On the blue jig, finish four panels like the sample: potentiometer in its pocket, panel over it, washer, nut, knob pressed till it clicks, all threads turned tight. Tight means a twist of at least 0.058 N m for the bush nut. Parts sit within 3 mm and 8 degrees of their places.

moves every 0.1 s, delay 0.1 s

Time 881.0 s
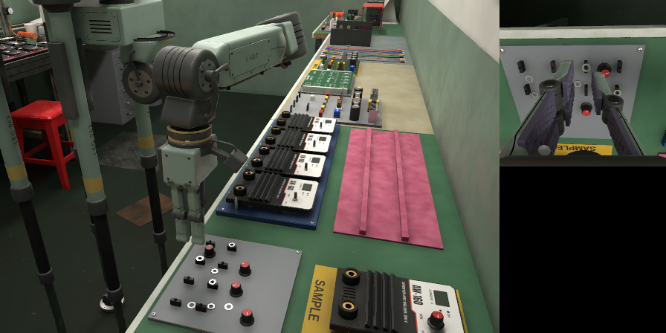C526 R478597384500600498516502599019e516536467

R500516500502490500500
R500509500
R500503500500499500500
hold
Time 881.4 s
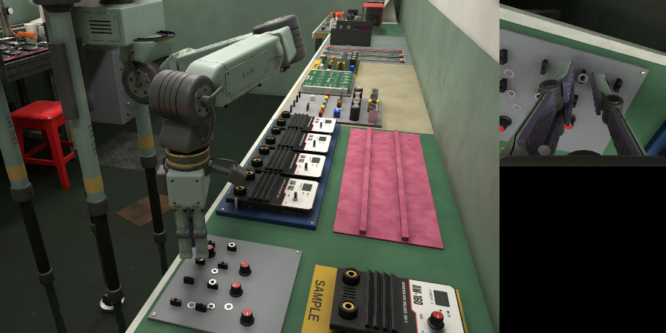C526 R478603384500600500501500600019e516538466

hold
R500504500500504500500
R500508501500507500500
R500511501500506500500
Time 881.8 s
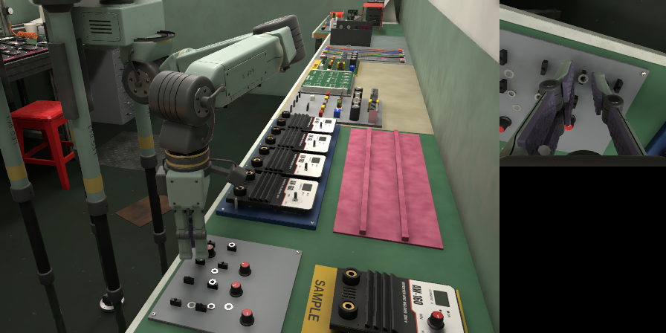C526 R478604384500600500504500600019e516539465

R500510500
R500506500
hold
hold
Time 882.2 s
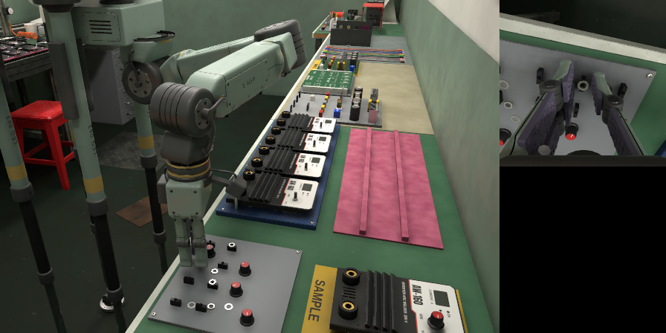C526 R478607384500600500508500600019e517540465

R500500500500500500490
hold
hold
hold
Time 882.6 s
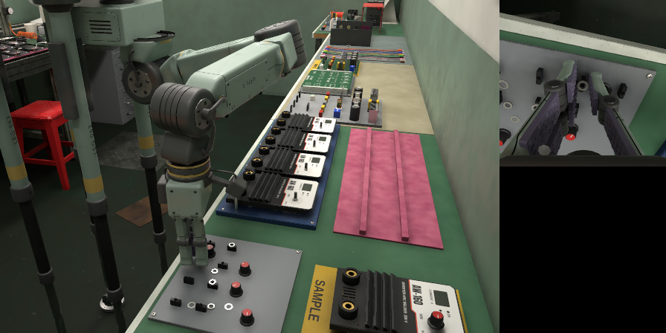C526 R478607384500600500508500600012e517540465

hold
R500500500500500500496
hold
hold
